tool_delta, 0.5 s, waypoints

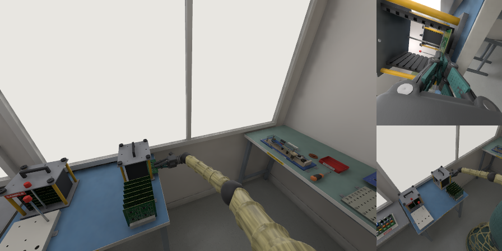R -230 737 749, -93 -2 -35, -2 100 -1, 1. Base. Camera 1614, 0 48 88, 100 0 0

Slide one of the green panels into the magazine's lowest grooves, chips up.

R500500506500500500515 B500500500
